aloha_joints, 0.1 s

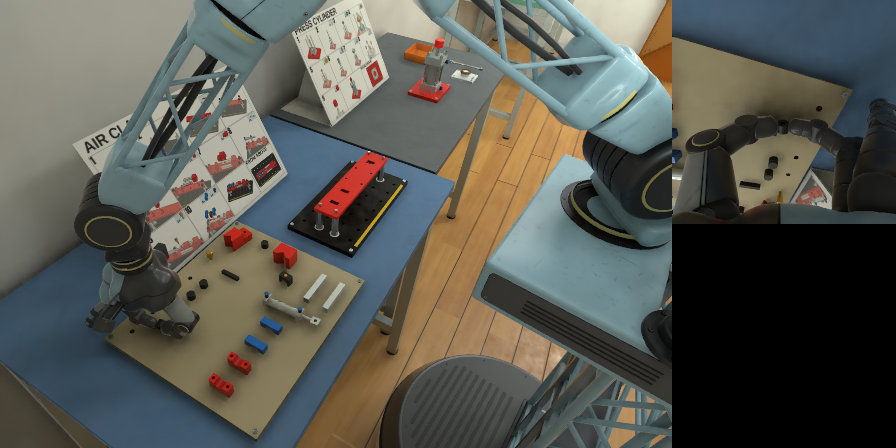R joints -40 53 6 90 -8 37 29, 597 510 872, 1 0 -100, 93 36 1, 12, tips 0 -20 158, 30 114 166, 0 15 160, -30 111 168. Torso joints 584. Camera 109 683 1547, 42 -60 -68, -79 -61 5
[-0.694, 0.928, 0.098, 1.565, -0.142, 0.649, 0.502, 0.08, 0.000, -0.020, 0.158, 0.030, 0.114, 0.166, 0.000, 0.015, 0.160, -0.030, 0.111, 0.168, 0.584]

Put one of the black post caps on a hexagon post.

[-0.693, 0.915, 0.100, 1.569, -0.140, 0.659, 0.500, 0.00, 0.000, -0.018, 0.157, 0.030, 0.113, 0.166, 0.000, 0.013, 0.159, -0.030, 0.110, 0.168, 0.584]
